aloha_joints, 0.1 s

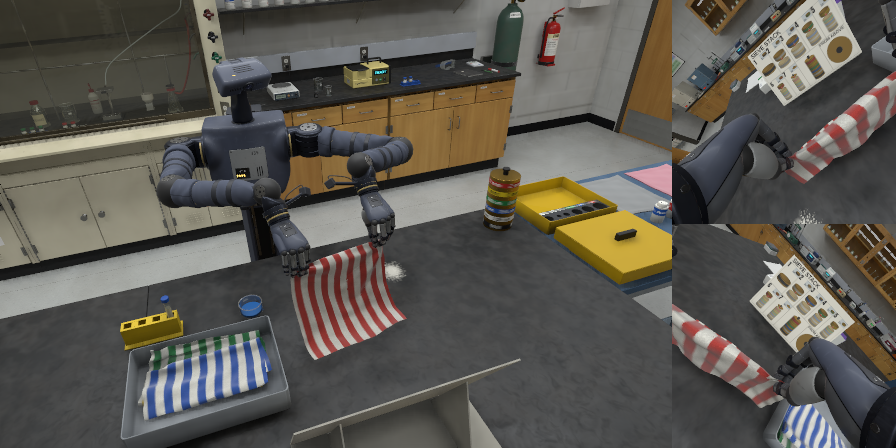R joints 92 0 -82 63 -119 65 -137, 662 125 209, 9 3 -100, 91 41 9, 0, tips 15 36 125, 22 51 126, 4 51 126, -13 48 122, -28 49 109. L joints 82 65 -70 108 56 -78 55, 583 340 208, 9 2 -100, -97 -23 -9, 0, tips 13 -38 125, 17 -51 126, 3 -53 125, -13 -47 121, -28 -49 110. Torso joints 727. Base. Camera 1571 98 899, -84 12 -52, 17 98 -5
[1.435, 1.136, -1.226, 1.887, 0.986, -1.367, 0.966, 0.00, 0.013, -0.038, 0.125, 0.017, -0.051, 0.126, 0.003, -0.053, 0.125, -0.013, -0.047, 0.121, -0.028, -0.049, 0.110, 1.608, -0.005, -1.440, 1.095, -2.084, 1.136, -2.394, 0.00, 0.015, 0.036, 0.125, 0.022, 0.051, 0.126, 0.004, 0.051, 0.126, -0.013, 0.048, 0.122, -0.028, 0.049, 0.109, 0.727, 0.000, 0.000, 0.000]

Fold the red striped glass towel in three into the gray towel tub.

[1.488, 1.110, -1.189, 1.846, 1.025, -1.405, 0.897, 0.00, 0.018, -0.064, 0.115, 0.019, -0.036, 0.120, 0.004, -0.046, 0.123, -0.012, -0.047, 0.121, -0.028, -0.050, 0.110, 1.665, -0.014, -1.418, 1.070, -2.062, 1.170, -2.395, 0.00, 0.018, 0.061, 0.116, 0.020, 0.037, 0.120, 0.005, 0.044, 0.123, -0.012, 0.048, 0.122, -0.028, 0.050, 0.109, 0.727, 0.000, 0.000, 0.000]
